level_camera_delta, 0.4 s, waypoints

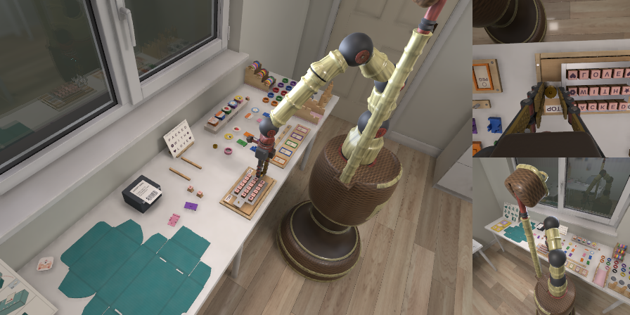R 191 1031 910, 1 100 0, -52 1 -85, 29. Base. Camera 1085, 5 72 69, 100 -7 0

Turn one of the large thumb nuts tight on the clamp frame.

R500500500500500500488 B500500500
